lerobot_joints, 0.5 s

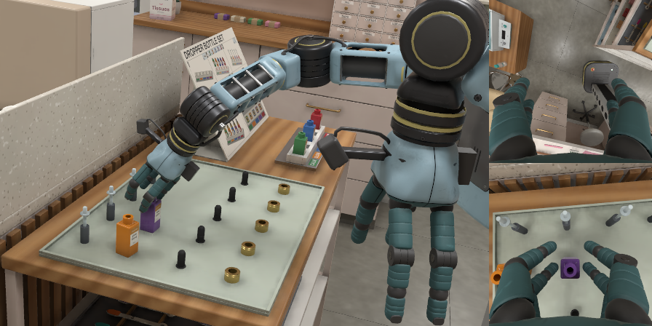R joints 85 30 -98 80 -123 73 -7, 634 -184 936, 45 -21 -87, -42 -91 0, 38, tips 19 -27 131, 19 27 131, -19 27 131, -19 -27 131. L joints 160 86 -131 112 -74 115 -62, 358 404 1162, 0 0 -100, 0 -100 0, 112, tips 19 66 131, 19 -66 131, -19 -66 131, -19 66 131. Torso joints 726. Base. Camera 564 903 1459, -10 -92 -38, -99 6 10
{"right_j1.pos": 84.8, "right_j2.pos": 30.2, "right_j3.pos": -97.7, "right_j4.pos": 80.0, "right_j5.pos": -123.2, "right_j6.pos": 73.3, "right_j7.pos": -7.4, "right_grip.pos": 34, "right_thumb_x.pos": 18.6, "right_thumb_y.pos": -27.0, "right_thumb_z.pos": 130.8, "right_index_x.pos": 18.6, "right_index_y.pos": 27.0, "right_index_z.pos": 131.4, "right_middle_x.pos": -18.6, "right_middle_y.pos": 26.9, "right_middle_z.pos": 131.3, "right_ring_x.pos": -18.6, "right_ring_y.pos": -27.0, "right_ring_z.pos": 131.0, "left_j1.pos": 160.2, "left_j2.pos": 85.6, "left_j3.pos": -131.0, "left_j4.pos": 112.0, "left_j5.pos": -74.1, "left_j6.pos": 115.0, "left_j7.pos": -61.8, "left_grip.pos": 100, "left_thumb_x.pos": 18.6, "left_thumb_y.pos": 66.1, "left_thumb_z.pos": 131.0, "left_index_x.pos": 18.6, "left_index_y.pos": -66.1, "left_index_z.pos": 131.0, "left_middle_x.pos": -18.6, "left_middle_y.pos": -66.1, "left_middle_z.pos": 131.0, "left_ring_x.pos": -18.6, "left_ring_y.pos": 66.1, "left_ring_z.pos": 131.0, "t1.pos": 725.6, "forward.pos": 0.0, "left.pos": 0.0, "turn_left.pos": 0.0}

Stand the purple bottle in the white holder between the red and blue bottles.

{"right_j1.pos": 84.4, "right_j2.pos": 30.1, "right_j3.pos": -97.9, "right_j4.pos": 79.9, "right_j5.pos": -123.6, "right_j6.pos": 72.8, "right_j7.pos": -7.1, "right_grip.pos": 34, "right_thumb_x.pos": 18.6, "right_thumb_y.pos": -27.0, "right_thumb_z.pos": 130.7, "right_index_x.pos": 18.6, "right_index_y.pos": 27.1, "right_index_z.pos": 131.4, "right_middle_x.pos": -18.6, "right_middle_y.pos": 19.9, "right_middle_z.pos": 131.3, "right_ring_x.pos": -18.6, "right_ring_y.pos": -20.0, "right_ring_z.pos": 131.0, "left_j1.pos": 160.2, "left_j2.pos": 85.6, "left_j3.pos": -131.0, "left_j4.pos": 112.0, "left_j5.pos": -74.1, "left_j6.pos": 115.0, "left_j7.pos": -61.8, "left_grip.pos": 100, "left_thumb_x.pos": 18.6, "left_thumb_y.pos": 66.1, "left_thumb_z.pos": 131.0, "left_index_x.pos": 18.6, "left_index_y.pos": -66.1, "left_index_z.pos": 131.0, "left_middle_x.pos": -18.6, "left_middle_y.pos": -66.1, "left_middle_z.pos": 131.0, "left_ring_x.pos": -18.6, "left_ring_y.pos": 66.1, "left_ring_z.pos": 131.0, "t1.pos": 725.6, "forward.pos": 0.0, "left.pos": 0.1, "turn_left.pos": 0.0}
